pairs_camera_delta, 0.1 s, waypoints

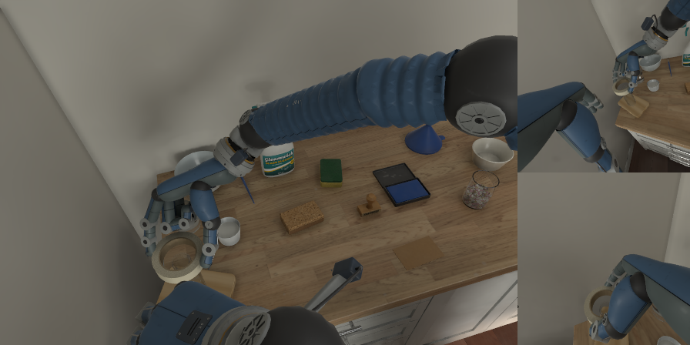R -171 168 777, -10 99 13, -96 -13 25, 68, tips 26 12 198, 27 140 200, 11 72 101, -19 69 90. L -57 267 541, 10 68 73, 86 31 -41, 154, tips 26 17 196, 37 -167 198, 7 -168 200, -22 -169 194. Camera 1775, -10 -68 -73

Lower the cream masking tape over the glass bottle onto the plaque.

R: position x=+4 y=+32 z=+33 rotation rx=-0.1 ry=+0.0 rz=+0.1 grip=-15 thumb thumb_x=+2 thumb_y=+21 thumb_z=-1 index index_x=+1 index_y=-20 index_z=+0 middle middle_x=+0 middle_y=+0 middle_z=+0 ring ring_x=+0 ring_y=+0 ring_z=+0 | L: position x=-1 y=+1 z=+0
